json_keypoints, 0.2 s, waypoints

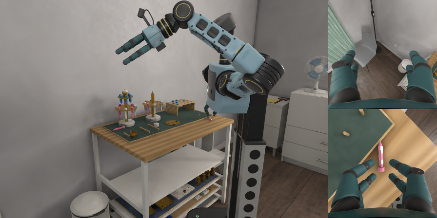R -7 -558 58, -3 -23 -97, -99 10 1, 29, tips 18 -23 131, 19 23 131, -19 22 131, -19 -22 131. L 483 429 567, 84 0 -54, 0 -100 0, 112, tips 19 66 131, 19 -66 131, -19 -66 131, -19 66 131. Base. Camera 357 1202 606, 1 -96 -28, -100 -1 0
{"right": {"points": [-3.2, -530.6, 174.4, 17.9, -560.1, 57.4, -31.3, -555.1, 57.7], "thumb": [18.5, -23.0, 131.5], "index": [18.6, 22.6, 131.2], "middle": [-18.6, 22.4, 131.0], "ring": [-18.6, -22.3, 131.2]}, "left": {"points": [382.1, 429.6, 632.0, 482.7, 363.3, 566.9, 483.0, 495.0, 566.5], "thumb": [18.6, 66.1, 131.0], "index": [18.6, -66.1, 131.0], "middle": [-18.6, -66.1, 131.0], "ring": [-18.6, 66.1, 131.0]}, "base": [0.0, 0.0, 0.000]}

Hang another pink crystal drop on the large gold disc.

{"right": {"points": [-1.8, -531.5, 170.3, 19.4, -560.8, 53.2, -29.5, -556.1, 53.5], "thumb": [18.5, -23.8, 131.4], "index": [18.6, 22.8, 131.2], "middle": [-18.6, 23.0, 130.9], "ring": [-18.6, -22.9, 131.0]}, "left": {"points": [382.0, 429.5, 632.1, 482.5, 363.5, 566.8, 482.7, 495.2, 566.7]}, "base": [0.1, 0.1, 0.001]}
